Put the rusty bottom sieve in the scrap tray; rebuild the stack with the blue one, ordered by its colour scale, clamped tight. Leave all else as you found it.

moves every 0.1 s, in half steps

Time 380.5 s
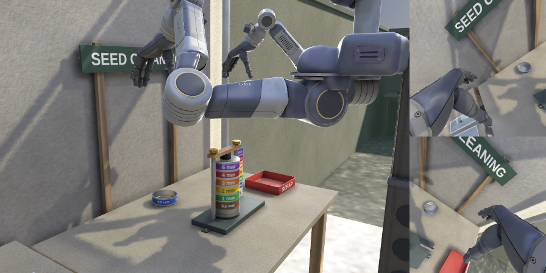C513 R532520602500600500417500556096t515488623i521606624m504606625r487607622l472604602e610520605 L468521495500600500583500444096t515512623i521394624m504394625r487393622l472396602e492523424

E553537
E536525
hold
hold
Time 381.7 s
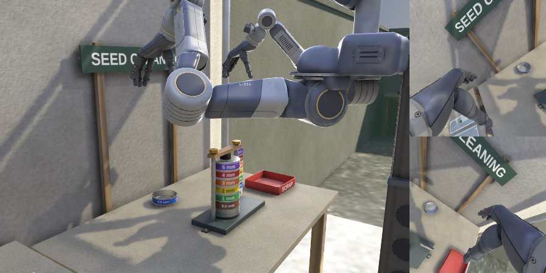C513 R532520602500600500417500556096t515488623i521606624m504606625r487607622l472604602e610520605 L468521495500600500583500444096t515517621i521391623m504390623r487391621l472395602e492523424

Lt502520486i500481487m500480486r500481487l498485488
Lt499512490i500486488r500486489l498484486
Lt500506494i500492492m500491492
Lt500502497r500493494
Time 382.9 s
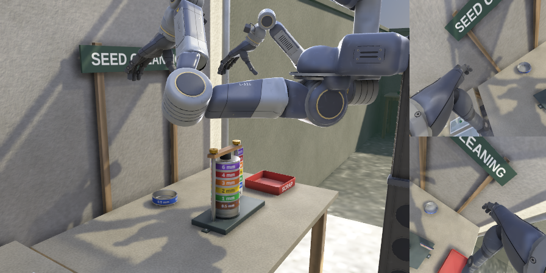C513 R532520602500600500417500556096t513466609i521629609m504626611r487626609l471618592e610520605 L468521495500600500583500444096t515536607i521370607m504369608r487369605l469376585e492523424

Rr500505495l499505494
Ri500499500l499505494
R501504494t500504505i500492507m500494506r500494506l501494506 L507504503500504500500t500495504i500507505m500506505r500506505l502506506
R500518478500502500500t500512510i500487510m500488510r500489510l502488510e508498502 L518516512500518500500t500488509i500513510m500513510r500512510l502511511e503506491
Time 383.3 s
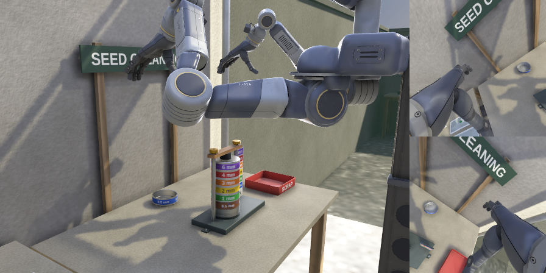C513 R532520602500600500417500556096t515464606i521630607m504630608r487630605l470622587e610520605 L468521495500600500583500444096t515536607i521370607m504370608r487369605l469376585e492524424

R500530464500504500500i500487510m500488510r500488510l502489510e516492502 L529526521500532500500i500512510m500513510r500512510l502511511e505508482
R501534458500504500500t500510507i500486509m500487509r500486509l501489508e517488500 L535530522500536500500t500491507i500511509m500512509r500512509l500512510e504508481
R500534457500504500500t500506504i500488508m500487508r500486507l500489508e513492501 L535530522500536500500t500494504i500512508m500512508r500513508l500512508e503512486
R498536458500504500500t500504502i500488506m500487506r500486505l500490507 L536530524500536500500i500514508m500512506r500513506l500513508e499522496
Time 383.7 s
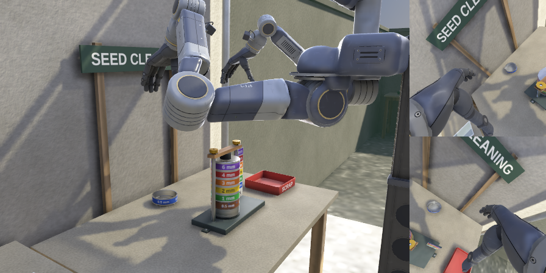C513 R532527594500600500419500559096t515477617i521612621m504613622r487611619l472606601e613518605 L475527500500600499565500424096t515523617i521386620m504387622r487386618l472394601e493525420

R497536461500504500500t500504502i500487504m500487503r500488502l500492505e496506501 L534532525502536499500t500496502i500517505m500513503r500513503e497532507
R497536461500504500500t500505503i500488502m500488501r500489501l500494503e487514499 L532532526502536499500t500495503i500513503m500513501r500512501l501507503e497538514
R498534458500504500500t500508505i500492501m500488501r500487500l501490504e487510499 L534530525500536500500t500492505i500509501m500512501r500513500l501510504e497536514
R498534458498504501500t500508504i500488500m500487500r500487500l501490504e494496499 L534530525501536502500t500491504i500512500m500513500r500513500l500509503e497530514
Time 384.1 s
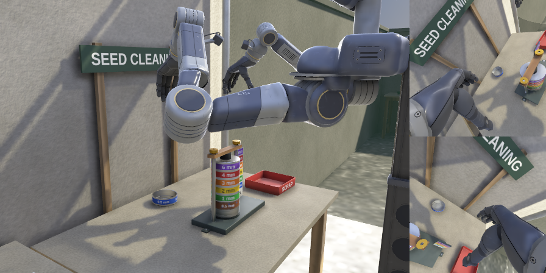C513 R530536585501600500421500561096t515483621i521597625m504597625r487596621l472595607e612520605 L481534506500600500542500409096t515517621i521404626m504403625r487403621l473406607e492532422

R501534458500504500500t500513503i500487500m500488500r500488500e496486498 L536530524500536500500t500487504i500511500m500512500r500513500l500511502
R501536458500504500500t500513502i500488500m500488500r500487500l500488501e489494498 L536530524500536500500t500487502i500510500m500512500r500513500l500511500
R498534458500504500500t500510501i500488500m500488500r500493500 L534530525500536500500t500486501i500511500m500512500r500511500l500504500
R497536461500504500500t500512500i500495500m500495500r500495500 L533532524502536499500i500509500m500505500r500505500l500504500
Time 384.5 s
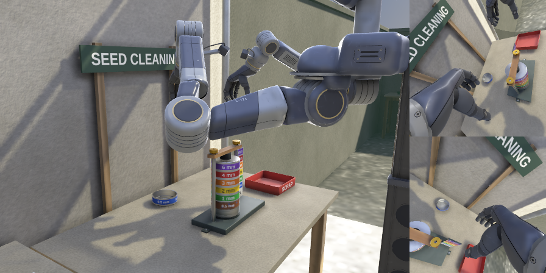C513 R530543576500600500423500564068t515498625i521582625m504581625r487580621l473580610e609519604 L489541512500600500516500401067t515500625i521418626m504418626r487420621l473419609e492538426

R497536461500504500500t500511500i500495500m500495500r500497500 L533532524502536499500t500492499i500504500m500505500r500504500
R499536460500504500500t500511500 L534532525500534500500t500490500i500502500r500502500l500502500
R499536460500504500500t500511500 L534530525500534500500t500489500
R500536461500504500500i500495499m500497499 L534530525500536500500t500498500i500503500
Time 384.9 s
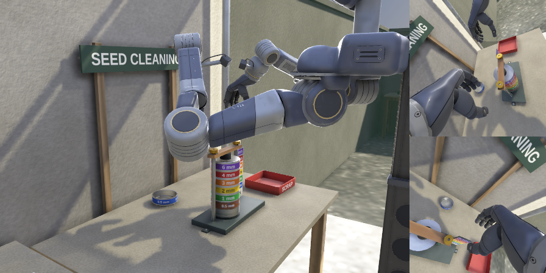C513 R529551569500600500425500566052t515510625i521577625m504577625r488578621l473579609e603521603 L495548517500600500493500400053t515491625i521423626m504423626r488423621l473421609e492544431

R499538462500504500500t500501500i500499500m500499500e475508495 L534530525500536500500t501482498i500511498m500506499
R499538467500504500500t500504500i500499500e477506494 L533532524500536500500t500495500i500500499m500501500
R501538473500504500500t500502500i500502501m500501501 L532534522500536500500t500497500i500497500m500499500
R500538478m500501500 L531536520500536500500
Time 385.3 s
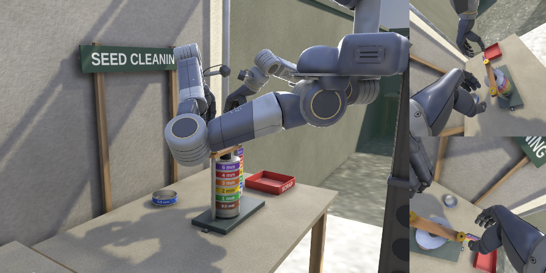C513 R528560561500600500427500568044t515517625i521575625m504576625r488577621l473579609e598523602 L502556523500600500463500407040t515480624i521426625m504425625r488423621l472421609e492549438

R500538483500502500500i500501500 L527540518500536500500e504518524
R501532487 L522544514500536500500e505518521
R502526492498502501500 L518546512502534499500e506520520
R503524493500502500500 L512544507502532499500
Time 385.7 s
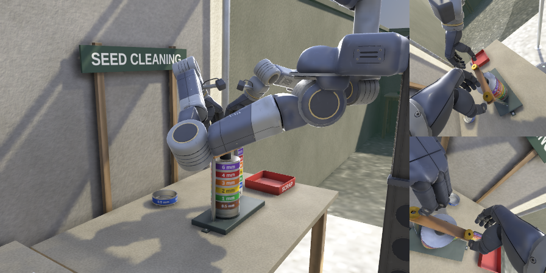C513 R528567558500600500428500569044t515517625i521576625m504577625r488577621l473579609e595527601 L507565527500600500439500421043t515482624i521424625m504424625r488423621l472421609e493553442

R502520496500502500500 L507536503500526500500
L504518499501514502500
L502504499
L502498499500500500500
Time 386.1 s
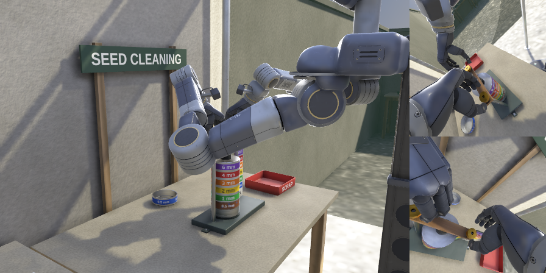C513 R528570558500600500429500570044t515517625i521576625m504577625r488577621l473579609e595528601 L507570527500600500430500429044t515482624i521424625m504424625r488423621l472421609e494555444

hold
hold
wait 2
L503498498
hold
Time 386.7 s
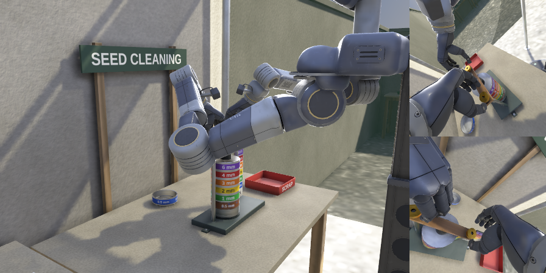C513 R528570558500600500429500570044t515517625i521576625m504577625r488577621l473579609e595528601 L508570527500600500430500429044t515482624i521424625m504424625r488423621l472421609e494555444

hold
R504512499 L503512498
R507526500t500505500i500496500m500496500r500496500l500497500 L503526498t500496500i500504500m500504500r500504500l500503500
R506530501i500495500m500495500r500495500l500496500 L503530498t500495500i500505500m500505500r500505500l500504500
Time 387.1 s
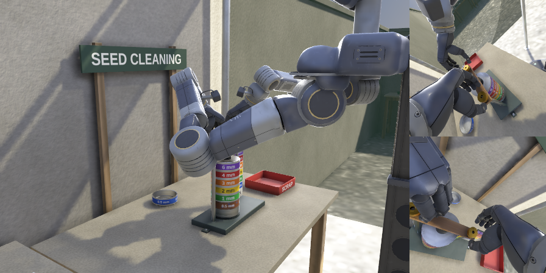C513 R529573558500600500429501570043t515518625i521576625m504576625r488577621l473579609e596530601 L508573527500600500430500429042t515482624i521425625m504424625r488424621l472421609e495557443

R503524501t500505500i500495500m500495500r500495500l500496500 L502524499t500495500i500505500m500505500
R503514498t500505500i500495500m500495500r500495500l500496500 L502514499t500495500i500505500m500505500r500505500l500504500
Rt500505500i500495500m500495500r500495500l500496500 Lt500496500i500505500m500505500r500505500l500504500
Rt500505500i500495500m500495500r500495500l500496500 Lt500496500i500505500m500505500l500504500
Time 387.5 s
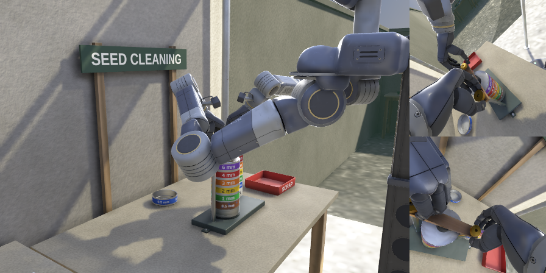C513 R529576558500600500429500570030t515524625i521569625m504569625r488570621l473573609e596532601 L508576527500600500430500429030t515476625i521431625m504431625r488431621l472427609e496559443

Rt500505500i500499500m500495500r500495500l500495500 Lt500500499i500505500m500505500r500505500l500505500
Rt500505500m500495500r500495500l500495500 Lt500501500i500505500m500505500r500504500l500505500
Rt500501500m500498500r500495500l500495500 Li500505500m500505500r500504500l500505500
Rt501513496i500491498m500497498r500496500l500494500 Lt500494499i500503499m500502499r500506500l500507500
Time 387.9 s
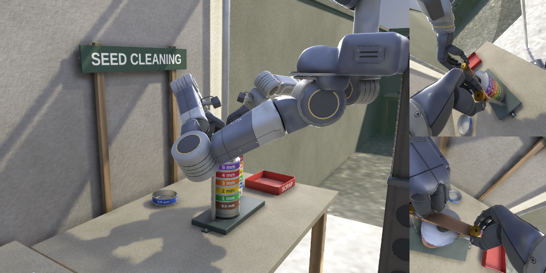C513 R529576558500600500429500570025t515527625i521569626m504565626r488564621l472567609e596532601 L508576527500600500430500429026t515477625i521436626m504436626r488436621l472433609e496559443

Rt502524491i500485496m500494497 Lt502479495i500509497m500504498
Rt502526490i499484495m500493497 Lt503467488i499516494m500507496
Rr500499500 Lt504465486i499518493m500510496
Ri499484495m501492497l500499500 Lt503468488i499519493m501511496r500502500l500502500
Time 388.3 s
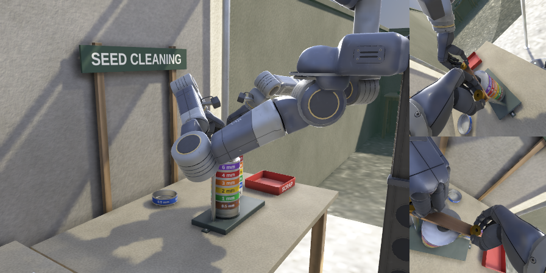C513 R529577558500600500428500570021t516530624i521567625m503565625r488561621l472563609e596532601 L508577527500600500430500429021t515472624i521436625m504436625r488441621l472438609e496559443

R500498500501496502500t502525491e504492502 L503498501500496500500t502476492i500516495m501509497
R500498500501474502500i499483495e530494511 L503498501500474500500l500502500
R500498500500450500500t502529488i499482494m501491497 L503498501500450500500i499515495
R502498499500438500500t503533486i499480494 L503498501501438502500e508512466
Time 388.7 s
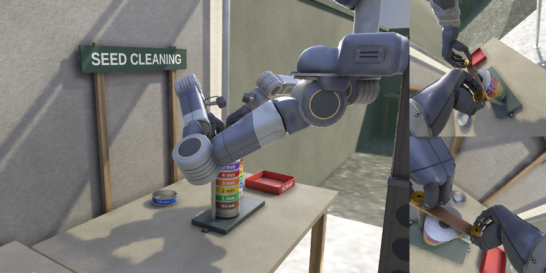C513 R529577558500600500417500555021t516530624i521567625m504565625r488561621l472562609e602531603 L508576527501600500445500417021t514473624i522438625m504436626r488442621l472440609e497561439

R502498499498436501500t503534485i499480493m501490496 L501498502501436502500
R502498499498436501500e564510509 L498498501500436500500t504473490i499515495m500511496
R500498500500436500500i498479493 L500498500500436500500t504469488i499517493m500511495
R501498497500436500500 L500498500500436500500t505466486i499518493m501512495
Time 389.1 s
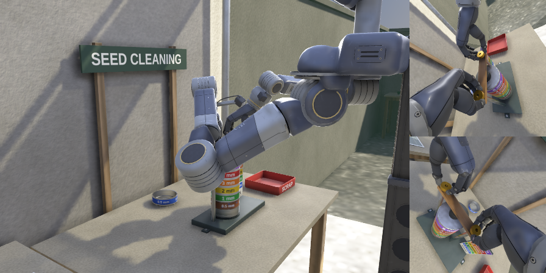C513 R529577558500600500401500511020t515531624i522567626m504565625r488561621l472562609e616534605 L508576527500600500489500401019t515472624i522439625m504436626r488442621l472440609e498563434

R501498497500440500500 L499498498500440500500t504467486
R501498497501462502500 L499498498500462500500t503469488i498518493m501514495r500502500l500502500
Lt502472490i498517494m500513495
R501498497500498500500 L499498498500498500500t502474491i498515494
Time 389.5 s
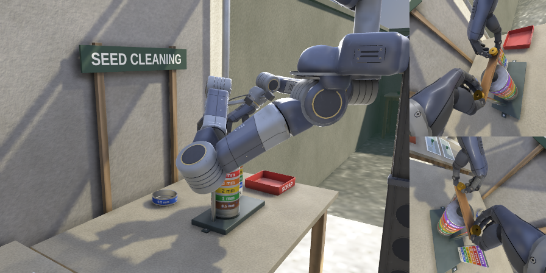C513 R529576558500600500402500482020t515531624i521567626m504565625r488561621l472562609e620536606 L508576528500600500518500402019t516471624i521439625m504436626r488444621l472442609e499563435

Lt502470489i499517494m500513495
Lt503467486i499519492m501514494
R501498497500494500500t504530488i499481494e501488502 L498500497500494500500t502468487i499518493
R501498497500464500500t503526490i499483495m500491497e503490501 L498500497500464500500t501472490i499516494m501512495
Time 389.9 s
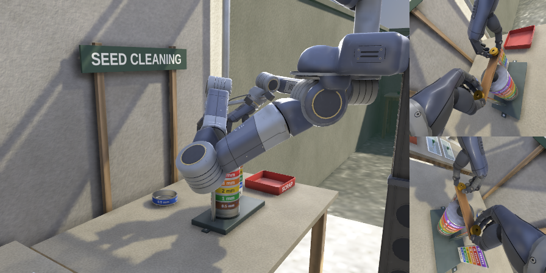C513 R529577558500600500402500482020t515531624i521567626m504565625r488561621l472562609e620535606 L508576528500600500519500402019t516471624i522439625m504437626r488444621l472442609e499563435

R501498497502432499500t503522492i499485496m500492497 L499500498498434501500t500476492i498514495
R501498497500414500500t502519493i499486496 L499500498498416501500t500479493i498513496m500511496e487484552
R502498496500408500500t502518494m501493497 L498500497500408500500t500480494i498512496
R502498496500404500500t501517495i499486496 L499500496499404498500t501481494i499512496e489472583
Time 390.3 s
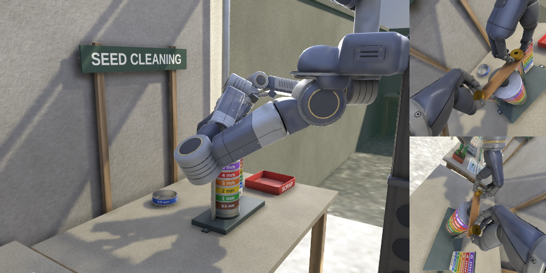C513 R529576559500600500429500430021t516531624i521568626m503565625r488561621l472562609e617539605 L508576528500600500570500429019t516472624i521438626m503436626r488444621l472442609e497561445

R502498496502402499500t501516495i499487496 L501500494499402498500t500482495e481438586
R504498495501404502500t501516495m501494498 L501500494498406501500i499512496m501510496e471386578
R505498497501408502500t501516495i499488497e420482482 L503500493498410501500t500483495e474348568
R505498497500410500500i499489497 L503500493499410498500i499511496e493344565
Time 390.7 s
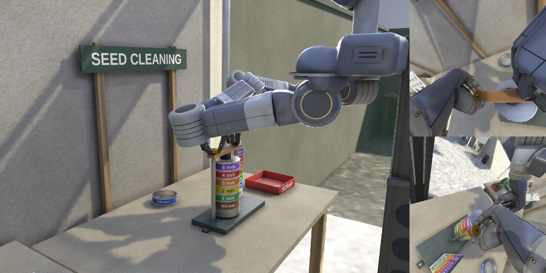C513 R529576558500600499491499400021t515530624i521567625m504565625r488561621l472562609e601539602 L507576528499600500600501491020t515472624i521438626m504436626r488444621l472442609e492539462

R505498497502408499500 L503500493499406498500
R505498497502420499500t501510498i500493499m501496499 L504498492499418498500t500490498i500507498m500506498e525398558
R506498498500456500500t500502500i500499500m500499500 L505498494499456498500t500498500i500501500m500501500e517436529
R508498497503506501500t500499500i500502500m500501500r500501500l500501500e505496504 L507498495501506497500t500501500i500499500m500499500r500499500l500499500e508446497
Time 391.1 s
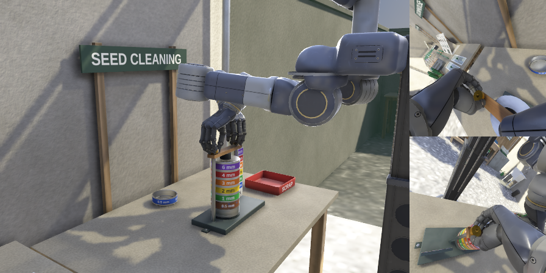C513 R529576558500600499543499410023t515528625i521567626m504565625r488561621l472562609e587536596 L506576528498600500590501543021t515473625i521438626m504436626r488444621l472442609e495517473

R508498497503560501500t500499500i500503500m500503500r500503500l500503500e551506526 L509500496501558497500t500502500i500497500m500497500r500497500l500497500e500428461
R506500498503596501500t501498500i500504500m500504500r500505500l500505500e584516535 L508500494498594497500t499503500i500497500m500496500r500495500l500495500e490440429
R504500499500610500500t501495500i500506500m500506500r500509500l500509500 L507500495498608497500t499505499i500493499m500494499r500491500l500492500e479482405
R501498497500612500500t501493500i500504500m500505500r500510500l500511500 L504500499499610498500t499506500i499491499m500492499r500488500l500487500e474504387
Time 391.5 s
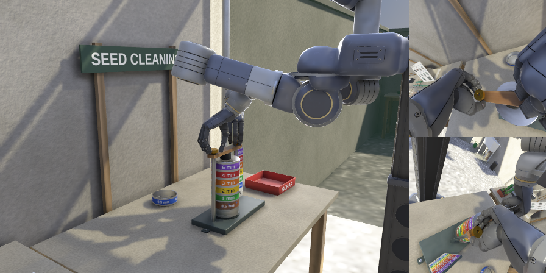C513 R530576558501600500486500401031t515525625i521571626m504570626r488566621l472567609e602538602 L508576528500600500599500485030t515476625i521432626m504431626r488439621l472437609e493507460

R498498497501612502500t500495500m500504500r500508500 L502500499502610499500t500504500m500495499r500487500l501489500
R499498498499606503500e579480514 L501500497502606499500i500497500l500491500e493514379
R501498497499596503500 L502498496502596499500
R501498497498588501500 L502498496502588499500i501502500e506518416
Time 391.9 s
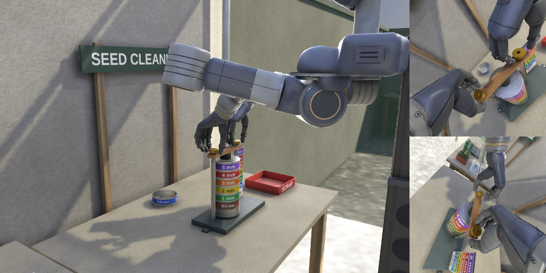C513 R529576558500600501420501440038t515520625i521574626m504574626r488574621l472576609e619534606 L508576527500600499560499420039t515480625i521425625m504426625r488426621l472425610e491510436

R501500497498580501500e517462503 L501500497502580499500
R501500497500576500500e493498500 L499498498502574499500i500501500
R501500497500574500500e474516498 L500498500502574499500
R499498498500574500500 L500498500502574499500e493576486
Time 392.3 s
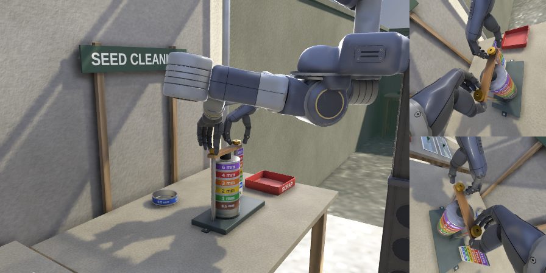C513 R529576558500600500400500493038t515520625i521574626m504574626r488574621l472576609e619531606 L508576527500600499506499400039t515480625i521427625m504426625r488426621l472424610e492515425

R500498500500576500500 L499498498502574499500e491610504
R499498498500578500500 L501500497500576500500e493620529
R499500498500588500500 L501500497501588502500
R498500501500600500500 L501500497501602502500
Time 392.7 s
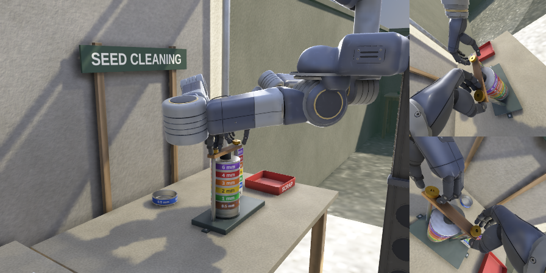C513 R529576558500600500414500551038t515520625i521574626m504574626r488574621l472576609e604528604 L508576527500600500450500414039t515480625i521427625m504426625r488426621l472424610e491537430

R500500500500608500500e383468456 L501500497501608502500
R502500499501610497500t500506500i500496500m500497500r500498500l500498500e392424445 L502500499500610500500t500497500i500502500m500502500r500502500l500502500e494488598
R503498501501610497500t500508500i500494500m500494500r500495500l500496500e407406435 L502498499498610501500t500494500i500505500m500505500r500505500l500504500e498470608
R503496501502608499500t500508500i500494500l500496500e425414432 L501498497499608503500
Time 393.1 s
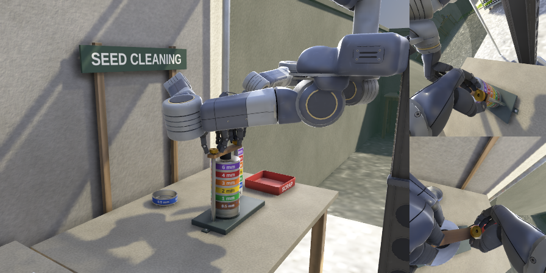C513 R528577558500600500477501597031t515524625i521570626m504571626r488572621l472574609e582515593 L508576527501600500403501477034t515478625i521429625m504428625r488428621l472426610e489536450

R503496501503574501500t500506500i500493500m500494500r500495500l500495500e455444451 L502498499501574502500t500495500i500505500m500505500r500504500l501505500
R502496499500530500500t501501500i500493500m500494500r500495500l500495500 Lt500495500i500505500m500505500r500504500l501505500
Rt501501499i500493499m500494499r500495500l500495500 Lt500501500i500505500m500505500r500504500l500505500
R503500501i500499499m500494499r500495500l500494500 L502500499498500501500i500505500m500505500r500504500l500505500
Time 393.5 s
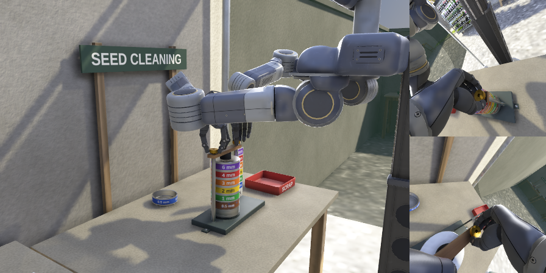C513 R528576558500600500510500600024t514525625i521565626m504564626r488565622l472568609e576508586 L507576527501600500400501510025t516474625i521434626m504434625r488433621l473432610e490534459

Rt501506499i500495499m500499500r500492500l500491500 Li500500499m500505500r500504500l500506500
Rt502514497i500493498m501499499 Lt500497500i500502500m500501500r500506500l500506500
R501500497500498500500t502517496i499491498m501499499 L501500497501496502500t500490498i500505499m501501499r500506500
R501500497500464500500m500497499e520476508 L501500497501462502500t501485496i500508498m501502498r500504500
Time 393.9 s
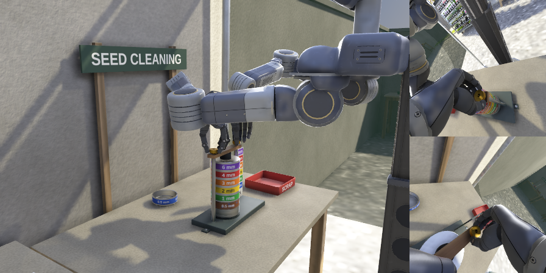C513 R529576558500600500509500600022t514527625i522564626m504563625r488558622l472559609e576508586 L508576527500600500400500509024t515474625i521435626m504436626r488440621l472439610e490534459

R502498499500420500500m500497499e551462526 L502500499500420500500t501487497m501504498
R503498498501396502500t502514497i500490497 L503498498500396500500t502487497i499509498m500506499r500501500l500501500
R502500496498390501500t501515496 L504498499500390500500t502486496i499510497m500507498e501512398
R502500496498390501500t501516496i500488497m500496499e608534562 L504498499500390500500t503484496i499511497e506494402
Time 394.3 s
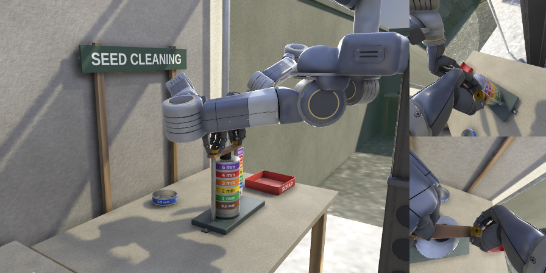C513 R529576558501600500444500583021t515528625i521565626m504563625r488557621l472559609e591503594 L508576527500600499418500443022t514473624i522436626m504436626r488442621l472440610e489537440

R505498497500390500500t501518495i499487496m500496498 L503498498500390500500t503483495
R505498497500400500500m500495498e607554543 L503498501503400501500e508452434
R504500495500414500500i499486496 L503498498503414501500e508432456
R505500497498420501500m501495498 L503498498500420500500t503485496i499509497m500505498
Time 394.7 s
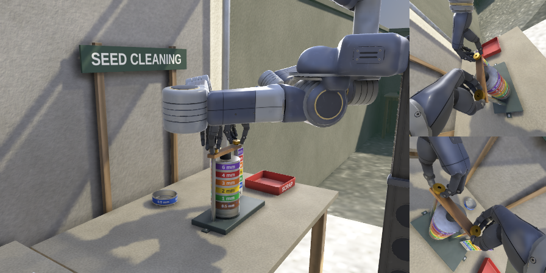C513 R529576558501600501403500523021t514529624i521565626m503563625r488557621l472559609e613512604 L508576527500600500477500403021t515472624i522436626m504436625r488442621l472440610e491527425

R505500497498424501500e551512507 L503498498500424500500t503488497
R505500497497428499500 L503500498500428500500t504486497m501506498e498476516
R505498497499430498500e515526504 L504500499500430500500t503483496i499511497m501507498e489526530
R504498495499426498500 L503498498500426500500
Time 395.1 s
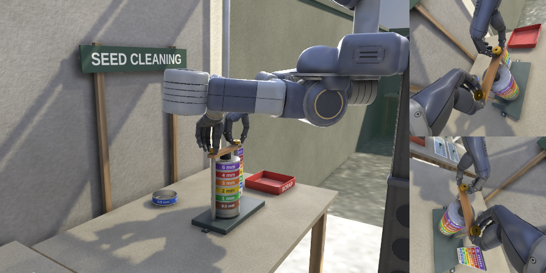C513 R529576558500600501405500469021t514529624i521566626m504564625r488557621l472559609e621516605 L508576527500600500531500405021t515472624i522436625m504436626r488442621l472440610e491522427

R505500497499422498500 L503498498500422500500t504483495
R505500497499418498500t502514496i499487496e466564504 L504500499498418501500t503484495i498512496
R505500497500406500500t502516496i499486496 L503500501498406501500
R506500498500394500500t502517495e423538490 L503500501498394501500
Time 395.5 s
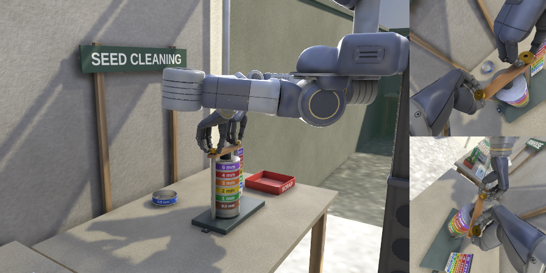C513 R529576558500600500433500425021t514529624i521565626m504564625r488557621l472559609e615530606 L507576527500600501575500434021t515472624i521435626m504435626r488442621l472440610e489520443

R506500498499390498500t502514496i500487496m500495498 L503500498497390499500e516476627
R506500498502390499500t503516495i500486496 L503500498497390499500e531438617
R506498498502388499500t503517495m500494498 L503500498497390499500e546418607
R507498500502400499500t502513497i499491498m500496499 L503498498498400501500t502488497i500508498m500505498e544440586
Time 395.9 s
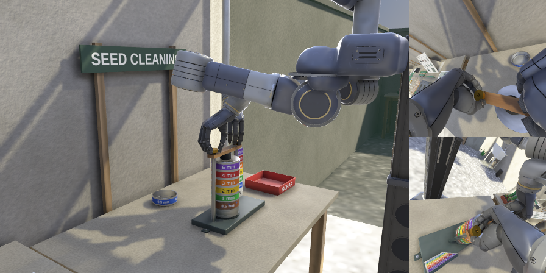C513 R529576558499600499519500402021t513528624i522564626m504563625r488557621l472559609e594531600 L507576528500600501598499518021t516472624i521436625m504436626r488442621l472440610e495509467

R504498499502442499500t501504500i499498500m500499500 L506498498498440501500t501496499i500502499m500501499
R504498499502492499500t500499500i500502500m500502500r500501500l500501500 L506498498498492501500t500501500i500499500m500499500r500499500l500499500
R506500498502548499500t500498500i500503500m500503500r500503500l500503500 L504500499499548498500t500502500i499498500m500498500r500497500l500497500e494484470
R506500498502590499500t500498500i500504500m500504500r500504500l500504500 L504498499499590498500t500504500i499497500m500497500r500496500l500496500
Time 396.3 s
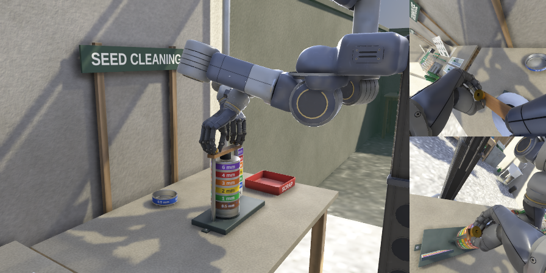C513 R529576558500600499529499404025t512525625i521566626m503565625r488558621l472560609e592531599 L507576528500600500596500528025t516474624i521434626m503434626r488441621l472439610e497505470

R503498498502608499500t501497500i500506500m500505500r500506500l500506500e596504534 L506498498500606500500t500505500i500496500m500495500r500494500l500494500e481480411
R501498497502612499500t502494499i500507499m501508499r500512500l499514500 L505498497500610500500t500506500i500493500m501493500r500487500l500486500e474508394
R499500498500612500500t502495499m501507499r500512500 L502500496500610500500l500489500
R498498497501608502500t501498500i500502499m501504500r500509500l501509500 L501500497502604499500t499502500i500497500r500492500l500492499
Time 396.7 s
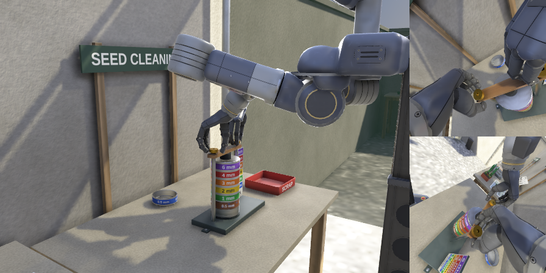C513 R530576558501600500450501413038t514520624i521573626m504573625r487570622l471573610e612530605 L508576528500600499586499450037t516480624i521427626m504427626r488429621l472427610e492505448

R499498496501592502500m500500501e556432503 L501498497503592501500
R501498497499578503500t501500500e534412496 L501498497503580501500e496552416
R502500499498574501500m500499500e517434493 L502500496500574500500
R501500497498572501500e502476496 L501500497499570498500
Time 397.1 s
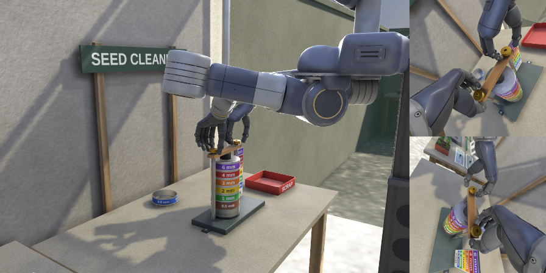C513 R529576558500600500409500459038t515520624i521573625m504574626r487574622l473576610e621515605 L508576527500600500540500408039t515480624i521427626m504427626r488426621l472424609e492513430

R501500497500570500500e487514502 L499498498502570499500
R500498500500572500500e470518501 L500498500503570501500e499554477
R500498500500576500500 L499500498501574502500
R499498498500578500500 L501500497500578500500e493600514
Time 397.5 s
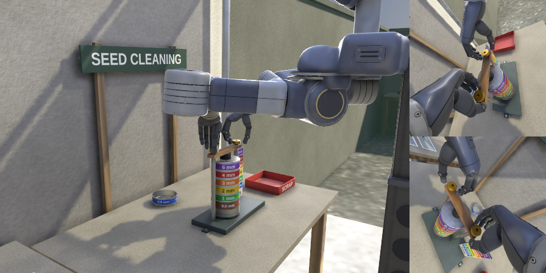C513 R529576558500600500401500512038t515520624i521573625m504573625r487574622l473576610e616517605 L508576527500600500488500401039t515480624i521427626m504426626r488426621l472424609e491523424

R497498499500582500500 L501500497500582500500e494606541
R497500499500594500500 L502502496498594501500
R498500501500606500500e385488462 L502500496499606503500
R501498502500610500500 L502498499501610502500
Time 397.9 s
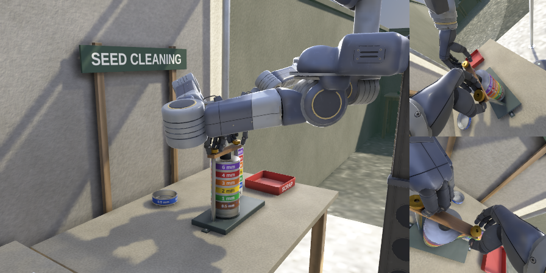C513 R528576558500600499431500572038t515520624i521573625m504573625r487574622l473576610e596513600 L508576527500600500428500431039t515480624i521427626m504426626r488426621l472424609e490538436

R503500501502610499500t500504500i500496500m500495500r500495500l500497500e395466438 L502500499500610500500t500494500i500506500m500506500r500505500l500506500e495484603
R504502499501610497500e409444427 L502500499500610500500
R502496499502596499500t500504500i500496500m500495500r500495500l500497500e436452437 L499498498501596502500i500506500m500506500r500505500l501506500
R503496498500556500500t500504500i500496500m500495500r500495500l500496500 L501498497500554500500t500499500i500506500m500506500r500505500l501505500
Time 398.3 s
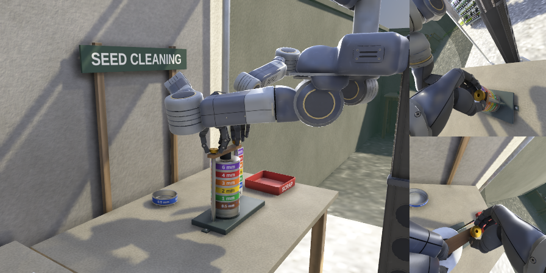C513 R528576558500600500502500600030t515523624i521569625m504569625r487569622l472573610e577505586 L507576527501600500400501502028t515476624i521432626m504432626r488431621l472430609e490535457

Ri500496500m500495500r500495500l500496500 L503498498498518501500t500501500i500506500m500506500r500505500l500505500
Rt500504500i500496500m500495500r500495500l500495500 Li500506500m500506500r500505500l500505500
Rt500504500i500496500m500495500r500495500l500495500 Lt500497499i500502499m500501499r500507500l500507500
R501500497500486500500t500499500i500501500m500495500r500495500l500494500 L500500500501486502500t501490498i500503498m500501498r500506500
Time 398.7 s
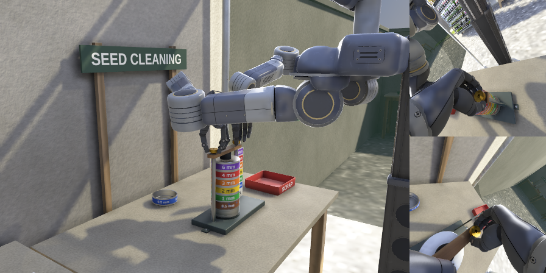C513 R529576558500600500510500600023t516526624i521566626m504563626r487563622l472567610e576505585 L508576527501600500401501510025t515477624i521437626m504437626r488438622l472437609e491534459

R501500497500446500500t500504499i499498499m500499499l500494500e530484519 L500500500501444502500t501485497i500505498m500501498e490506449
R501500497500408500500t500511497i499494498m500498498 L502498499500408500500t501486497i500507498m500503499
R502498496500392500500t501517495i499490497m500497498 L505498497500392500500e496512399
R502498496500390500500t501517496e598522562 L506498498500390500500t503486497i499509498m500504499
